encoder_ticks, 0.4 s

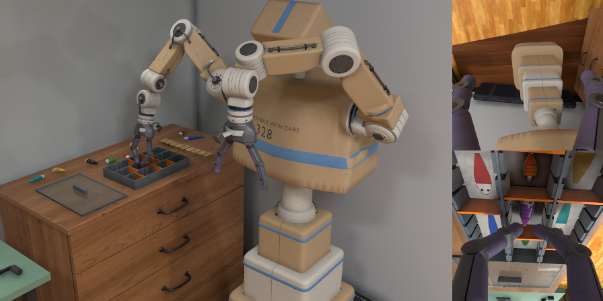R joints 37 127 -89 116 -21 10 -4, 130 -608 54, 26 0 -97, -1 100 0, 12, tips 0 -14 146, 0 14 146. L joints 143 -5 -126 77 -63 58 -100, 401 81 294, 0 0 -100, 0 -100 0, 126, tips 0 75 146, 0 -74 147. Torso joints 462. Base. Camera 1347 831 856, -71 -59 -38, -64 77 0
2468,3494,1036,3372,1806,2163,2003,12,0,-14,146,0,14,146,3672,1986,620,2921,1328,2711,908,126,0,75,146,0,-74,147,462,0,0,2048

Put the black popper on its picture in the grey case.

2333,3451,1203,3235,1703,2297,1833,13,0,-14,146,0,14,147,3672,1986,620,2921,1328,2711,908,126,0,75,146,0,-74,147,462,0,0,2048
